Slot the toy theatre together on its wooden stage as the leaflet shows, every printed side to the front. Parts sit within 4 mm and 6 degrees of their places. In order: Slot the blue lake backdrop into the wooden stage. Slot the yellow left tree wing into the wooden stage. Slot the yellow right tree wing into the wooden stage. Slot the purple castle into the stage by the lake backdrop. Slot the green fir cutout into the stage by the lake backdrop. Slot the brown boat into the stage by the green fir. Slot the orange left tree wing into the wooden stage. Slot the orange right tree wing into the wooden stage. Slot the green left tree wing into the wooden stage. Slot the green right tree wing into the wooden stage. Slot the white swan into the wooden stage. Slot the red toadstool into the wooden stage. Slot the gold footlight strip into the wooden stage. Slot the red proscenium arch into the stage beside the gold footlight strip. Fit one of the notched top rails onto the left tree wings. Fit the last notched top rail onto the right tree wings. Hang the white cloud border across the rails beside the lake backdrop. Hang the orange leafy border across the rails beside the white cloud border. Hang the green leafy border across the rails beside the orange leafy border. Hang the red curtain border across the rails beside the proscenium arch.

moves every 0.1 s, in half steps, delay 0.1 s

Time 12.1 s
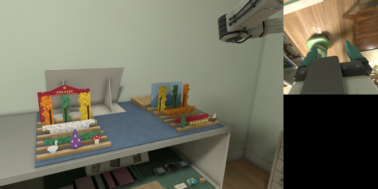C515 R658537426500600500592500538094e578485443

hold
B501500501
B504499503
B507497505
B511495508
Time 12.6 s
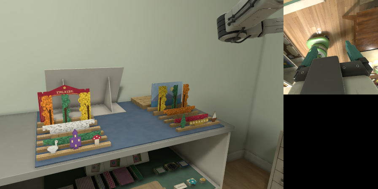C515 R657536428500600500592500539094e577485444

B515494512
B518493514
B521492516
B524491519
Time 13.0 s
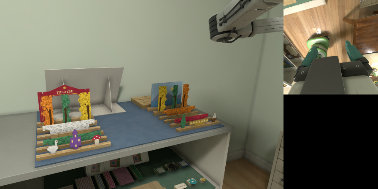C515 R650536439500600500590500543094e569485451

B528489521
R500500500 B530488523
B532488525
B535488527
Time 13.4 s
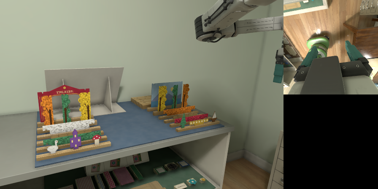C515 R640537453500600500588500548094e560485459

B537487528
B538486529
B538485530
B539485530
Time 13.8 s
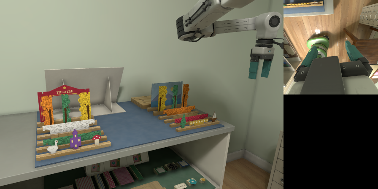C515 R623537472500600500583500556094e543486470

B540485531
B540485531
B540486530
B539486530
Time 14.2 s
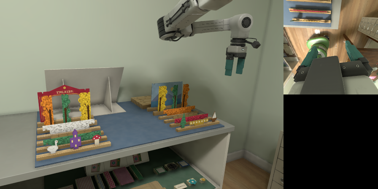C515 R604537491500600500577500564094e524486481

B538486529
B536486528
B534487527
B533488525
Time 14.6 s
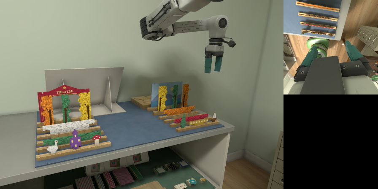C515 R584537506500600500571500570094e505486490

B531489523
B527490521
B524490519
B522491517
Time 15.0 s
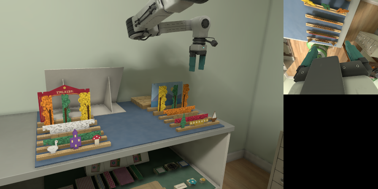C515 R567537517500600500566500575094e489486496

B518493514
B515495511
B511496509
B507497506
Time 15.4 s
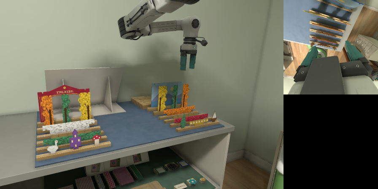C515 R557537523500600500563500578094e479486499

B504498503
hold
hold
hold
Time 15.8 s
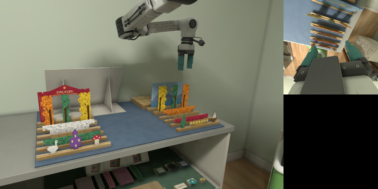C515 R555537525500600500562500578094e477486500

hold
R478496499500508500460
R452492500500518500460
R417488500500530500460
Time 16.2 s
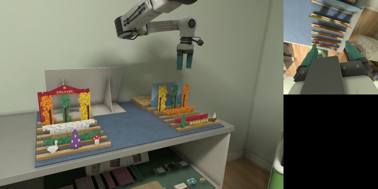C515 R552536525500600500565500576094e476485499

R393486500500540500460
R377484500500544500460e413464429
R372486502499546502460
R373486500499548502460
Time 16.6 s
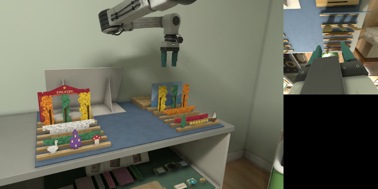C515 R529533525500600500584500554060e459480487

R371486500500548500460
R370486501500548500466
R372488502500548500500e453466422
R373488500499548502500
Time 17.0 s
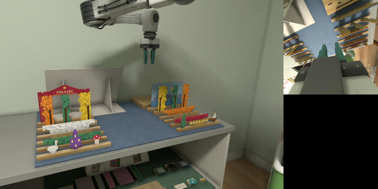C515 R502531525500600500598499521024e445475469

R372486502499548502500
R373486500500548500500
R372486502500548500500
R370488501500548500500e484474453
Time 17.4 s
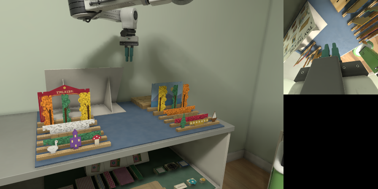C515 R475528526501600500599499487012e438469454

R372488502499548502500
R373488500501548503500
R373486500502548501500
R371488500500548500500
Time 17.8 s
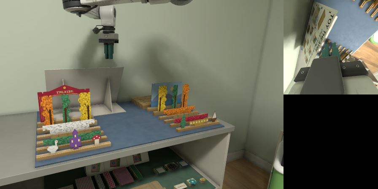C515 R447525526500600500589500454012e435465445

R372488502499548502500e499482502
R372488502501548503500e500480509
R375488501502548501500e503486519
R381490502500546500500e506490536
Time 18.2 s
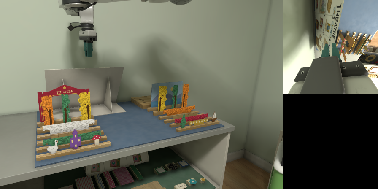C515 R420523526500600500567500426012e435462445

R391492504499540502500
R421494504501530503500
R453498501501518503500
R478500501501510503500
